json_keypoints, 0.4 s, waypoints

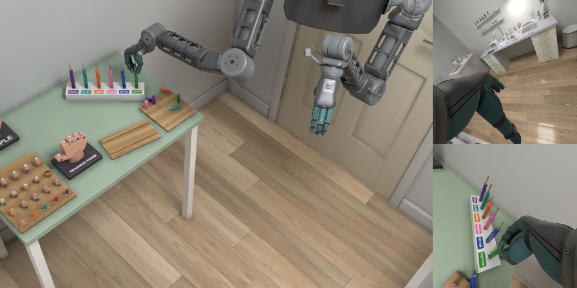R 142 -684 890, 6 9 -99, -43 -90 -11, 6, tips 14 38 124, 24 59 125, 6 58 125, -10 41 61. L 460 -3 1137, 0 0 -100, -100 0 0, 96, tips 15 12 123, 21 -106 124, 4 -106 125, -13 -107 122. Base. Camera 1638 -170 2301, -65 -7 -76, -19 98 7
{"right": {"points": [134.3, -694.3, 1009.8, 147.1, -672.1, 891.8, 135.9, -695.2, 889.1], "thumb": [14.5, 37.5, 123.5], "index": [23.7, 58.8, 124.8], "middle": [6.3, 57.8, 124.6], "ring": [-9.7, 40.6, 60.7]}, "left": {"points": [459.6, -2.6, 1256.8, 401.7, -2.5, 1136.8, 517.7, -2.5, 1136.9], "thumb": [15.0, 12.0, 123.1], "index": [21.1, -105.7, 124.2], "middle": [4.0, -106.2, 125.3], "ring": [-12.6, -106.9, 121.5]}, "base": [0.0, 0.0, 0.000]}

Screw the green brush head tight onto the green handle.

{"right": {"points": [129.7, -688.4, 1010.9, 151.2, -681.9, 892.6, 132.4, -688.4, 890.5], "thumb": [16.0, 47.0, 120.4], "index": [22.7, 54.3, 123.3], "middle": [6.1, 53.9, 123.4], "ring": [-9.7, 41.6, 57.1]}, "left": {"points": [459.5, -2.6, 1256.9, 401.4, -2.5, 1136.9, 517.4, -2.5, 1136.9]}}
